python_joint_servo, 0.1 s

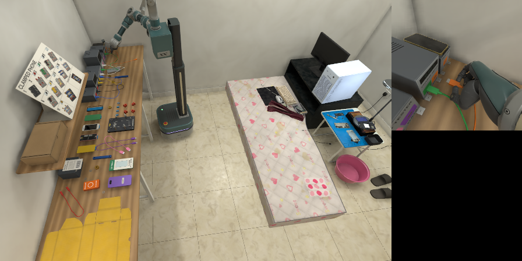R joints 89 70 -126 94 -143 71 -24, 508 -517 29, 39 -12 -91, -14 -99 7, 4, tips 19 33 106, 18 60 109, 6 45 62, -11 43 55, -22 42 50. Torso joints 701. Base. Camera 189 1653 1305, -16 -58 -80, -96 27 -1
arm.servo_j([1.560, 1.217, -2.204, 1.646, -2.504, 1.236, -0.420])
arm.gripper.move(0.004)
arm.move_thumb(0.019, 0.033, 0.106)
arm.move_index(0.018, 0.060, 0.109)
arm.move_middle(0.006, 0.045, 0.062)
arm.move_ring(-0.011, 0.043, 0.055)
arm.move_little(-0.022, 0.042, 0.050)
torso.move(0.701)
base.move(0.000, 0.000, 0.000)

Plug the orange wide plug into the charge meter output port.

arm.servo_j([1.561, 1.217, -2.201, 1.639, -2.498, 1.223, -0.427])
arm.gripper.move(0.000)
arm.move_thumb(0.019, 0.041, 0.102)
arm.move_index(0.020, 0.050, 0.104)
arm.move_middle(0.006, 0.045, 0.063)
arm.move_little(-0.021, 0.041, 0.051)
